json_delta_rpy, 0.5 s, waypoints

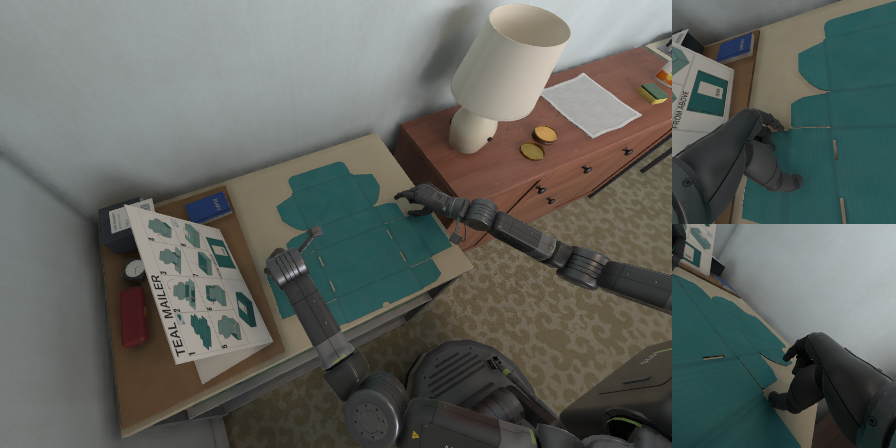R 665 68 833, 49 30 -82, 70 42 58, 35, tips 14 14 124, 15 83 125, 6 44 75, -10 40 66, -22 39 60. L 621 457 826, -15 -29 -94, -89 -38 26, 51, tips 15 -3 124, 17 -95 125, 6 -43 75, -10 -40 66, -21 -39 60. Base. Camera 308 523 1629, 43 -25 -87, -45 -89 4

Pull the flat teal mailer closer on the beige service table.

{"right": {"position": {"x": -80.6, "y": 0.1, "z": -3.1}, "rotation": {"roll": 0.0, "pitch": 0.4, "yaw": 7.7}, "grip": 0.48, "thumb": {"thumb_x": 2.0, "thumb_y": -11.0, "thumb_z": 0.0}, "index": {"index_x": 0.0, "index_y": -0.1, "index_z": 0.0}, "middle": {"middle_x": 0.0, "middle_y": 0.0, "middle_z": 0.1}, "ring": {"ring_x": -0.1, "ring_y": 0.1, "ring_z": -0.2}, "little": {"little_x": 0.2, "little_y": 0.0, "little_z": 0.0}}, "left": {"position": {"x": -81.1, "y": -3.0, "z": -2.7}, "rotation": {"roll": -0.4, "pitch": 1.2, "yaw": -0.1}, "grip": 0.50, "thumb": {"thumb_x": 0.0, "thumb_y": 0.2, "thumb_z": 0.0}, "index": {"index_x": -2.7, "index_y": 6.4, "index_z": -0.1}, "middle": {"middle_x": 0.0, "middle_y": 0.0, "middle_z": 0.4}, "ring": {"ring_x": -0.1, "ring_y": -0.1, "ring_z": 0.4}, "little": {"little_x": 0.3, "little_y": 0.0, "little_z": 0.0}}, "base": {"forward": -0.3, "left": 0.1, "turn_left": 0.0}}
